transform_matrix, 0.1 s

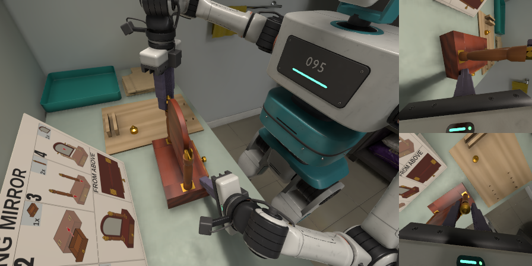R 440 -215 1036, 0 1 -100, -74 -67 -1, 36. L 407 2 879, -2 -80 -60, -2 -60 80, 0. Base. Camera 576 244 1367, -35 -62 -70, -89 45 6
right matrix: 0.669 -0.744 0.003 0.440 -0.744 -0.669 0.005 -0.215 -0.002 -0.006 -1.000 1.036; gripper: 0.036
left matrix: 1.000 -0.017 -0.018 0.407 -0.024 -0.598 -0.801 0.002 0.003 0.801 -0.598 0.879; gripper: 0.000
base: 0.000 0.000 0.000

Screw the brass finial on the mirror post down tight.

right matrix: 0.667 -0.745 0.002 0.441 -0.745 -0.667 0.005 -0.216 -0.003 -0.005 -1.000 1.035
left matrix: 1.000 -0.012 -0.018 0.408 -0.021 -0.614 -0.789 0.001 -0.002 0.789 -0.614 0.869
